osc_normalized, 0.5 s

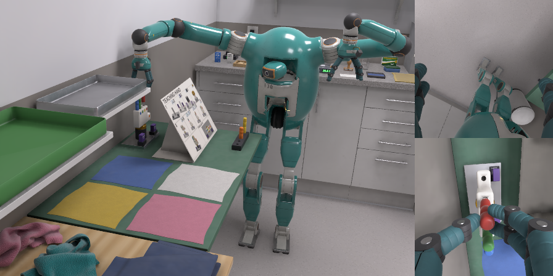R 451 -595 247, -1 2 -100, 3 100 2, 7, tips 0 -12 145, 12 13 147, -12 12 146. L 340 296 354, 0 0 -100, 50 -87 0, 126, tips 0 75 145, 12 -74 147, -12 -74 147. Base. Camera 2300 161 776, -91 -22 -36, -24 97 3

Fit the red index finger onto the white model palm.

[-0.001, -0.003, -0.032, 0.000, 0.000, 0.000, 1.00, 0.000, 0.000, 0.000, 0.000, 0.000, 0.000, 0.000, 0.000, 0.000, 0.000, 0.000, 0.000, 0.000, 0.000, 0.000, -1.00, 0.000, 0.000, 0.000, 0.000, 0.000, 0.000, 0.000, 0.000, 0.000, 0.000, 0.000, 0.000]
